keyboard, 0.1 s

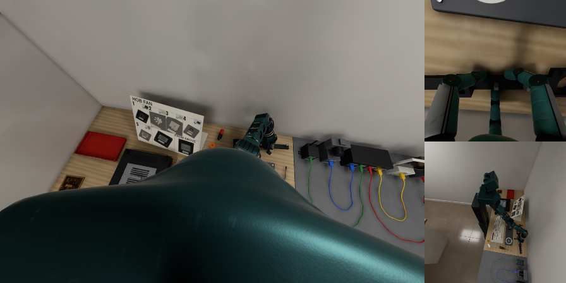R 309 833 344, 0 100 0, -82 0 57, 37, tips 0 -27 152, 25 14 151, -22 13 152. Base. Camera 1691, 0 91 41, 100 0 0

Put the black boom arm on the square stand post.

> d1 r10 s1 e1 x15
